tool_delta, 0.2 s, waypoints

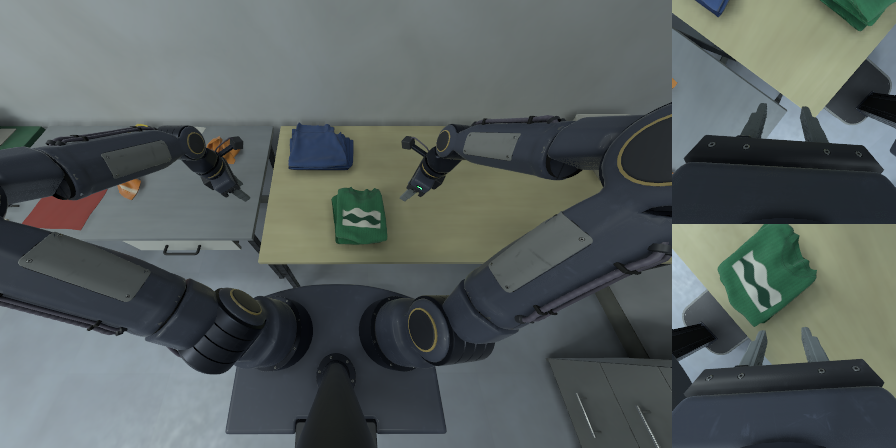R 220 550 409, -17 97 18, 52 -6 85, 50. L -285 550 408, 17 97 17, 52 6 -85, 48. Base. Head 0 62. Camera 813, 0 88 47, 100 0 0

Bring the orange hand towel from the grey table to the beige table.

R499500500499500499500 L501501500 B500542499 E500497
